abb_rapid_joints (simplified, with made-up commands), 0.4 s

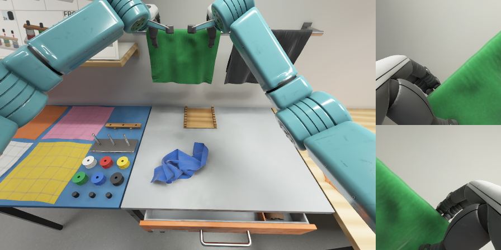R joints 89 3 -39 67 6 -70 37, 767 -79 1149, 58 0 -82, 82 0 58, 45, tips 15 17 124, 21 77 126, 4 77 125. L joints 104 19 -70 69 30 -62 54, 769 113 1148, 57 0 -82, -82 1 -57, 46, tips 15 -16 124, 21 -77 125, 4 -77 125. Torso joints 235. Base. Head 0 45. Camera 180 0 1291, 71 0 -71, 0 -100 0
T_ROB_R: MoveAbsJ [89.2,3.2,-39.1,66.5,6.4,-69.6,36.6], v10, fine, tool0;
T_ROB_R: g_MoveTo 45.1;
T_ROB_R: Set_thumb [14.7,16.9,124.4];
T_ROB_R: Set_index [20.9,77.0,125.6];
T_ROB_R: Set_middle [4.1,77.1,125.3];
T_ROB_L: MoveAbsJ [103.5,18.8,-70.3,69.5,29.6,-61.7,54.0], v10, fine, tool0;
T_ROB_L: g_MoveTo 46.0;
T_ROB_L: Set_thumb [15.1,-16.3,124.4];
T_ROB_L: Set_index [21.0,-77.2,125.4];
T_ROB_L: Set_middle [4.0,-77.4,125.2];
Set_torso [235.0];
Set_base [0.0,0.0,0.0];
Set_head [0.1,45.0];

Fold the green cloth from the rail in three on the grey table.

T_ROB_R: MoveAbsJ [89.0,3.4,-39.1,67.3,6.4,-70.2,36.7], v10, fine, tool0;
T_ROB_R: g_MoveTo 44.9;
T_ROB_R: Set_thumb [14.8,16.7,124.4];
T_ROB_R: Set_middle [4.1,77.1,125.2];
T_ROB_L: MoveAbsJ [103.5,19.1,-70.3,70.1,29.6,-62.1,54.2], v10, fine, tool0;
T_ROB_L: Set_thumb [15.0,-16.4,124.5];
T_ROB_L: Set_index [21.0,-77.1,125.4];
Set_base [-0.1,0.0,0.0];
Set_head [0.1,44.9];
